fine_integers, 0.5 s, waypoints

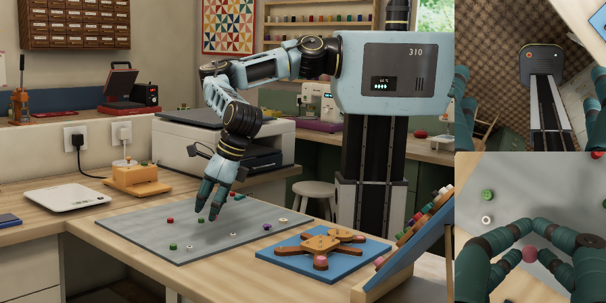R 450 -492 83, -6 -34 -94, -98 18 0, 0, tips 18 -4 131, 19 9 131, -19 15 131, -19 -16 131. L 396 112 349, 0 0 -100, 0 -100 0, 112, tips 19 66 131, 19 -66 131, -19 -66 131, -19 66 131. Base. Camera 1587 -414 455, -98 -3 -21, -3 100 2
44966,-49178,8256,18342,-21889,3237,0,1819,-410,13083,1857,870,13072,-1857,1501,13078,-1857,-1626,13084,39615,11188,34888,-31405,-24,22,11170,1857,6612,13103,1857,-6615,13100,-1857,-6615,13100,-1857,6616,13100,0,0,0

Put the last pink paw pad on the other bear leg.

50511,-35977,7256,18153,-22002,3199,0,1818,-130,12956,1857,570,12972,-1857,1070,12930,-1857,-1116,12933,39581,11234,34894,-31419,-21,24,11170,1857,6612,13103,1857,-6615,13100,-1857,-6615,13100,-1857,6616,13100,3,0,2
